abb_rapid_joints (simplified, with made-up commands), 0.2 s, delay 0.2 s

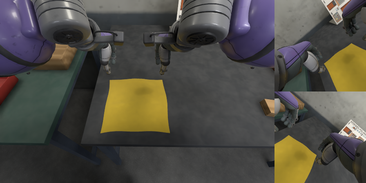R joints 114 43 -80 128 54 -90 78, 480 -76 157, 0 0 -100, 100 8 0, 29, tips 15 25 125, 21 69 125, 4 69 126, -13 70 121. L joints 103 42 -67 128 51 -96 70, 481 88 157, 0 0 -100, -100 9 0, 29, tips 15 -25 124, 21 -69 126, 4 -69 125, -13 -69 121. Torso joints 390. Base. Head 0 54. Camera 172 0 439, 59 0 -81, 0 -100 0
T_ROB_R: MoveAbsJ [113.9,42.5,-79.8,127.8,54.2,-90.0,77.7], v10, fine, tool0;
T_ROB_R: g_MoveTo 29.4;
T_ROB_R: Set_thumb [15.5,24.6,124.6];
T_ROB_R: Set_index [20.7,69.2,125.3];
T_ROB_R: Set_middle [3.9,68.9,125.7];
T_ROB_R: Set_ring [-12.8,69.8,121.3];
T_ROB_L: MoveAbsJ [103.1,42.3,-67.2,127.9,51.4,-96.1,70.3], v10, fine, tool0;
T_ROB_L: g_MoveTo 29.3;
T_ROB_L: Set_thumb [15.1,-24.5,124.5];
T_ROB_L: Set_index [21.0,-69.2,125.9];
T_ROB_L: Set_middle [3.9,-68.5,125.3];
T_ROB_L: Set_ring [-12.6,-69.4,121.2];
Set_torso [389.6];
Set_base [0.0,0.0,0.0];
Set_head [0.0,54.0];

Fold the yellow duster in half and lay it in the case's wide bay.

T_ROB_R: MoveAbsJ [111.5,43.0,-81.2,129.4,51.0,-89.5,79.2], v100, fine, tool0;
T_ROB_R: g_MoveTo 55.4;
T_ROB_R: Set_thumb [15.4,9.8,124.6];
T_ROB_R: Set_index [20.7,83.8,125.3];
T_ROB_R: Set_middle [3.9,83.9,125.7];
T_ROB_R: Set_ring [-12.8,84.5,121.4];
T_ROB_L: MoveAbsJ [100.4,43.0,-68.6,129.6,48.4,-95.1,71.5], v100, fine, tool0;
T_ROB_L: g_MoveTo 54.7;
T_ROB_L: Set_thumb [15.1,-10.0,124.5];
T_ROB_L: Set_index [21.0,-82.9,125.9];
T_ROB_L: Set_middle [3.9,-83.5,125.3];
T_ROB_L: Set_ring [-12.7,-84.1,121.2];
Set_head [-0.1,53.9];
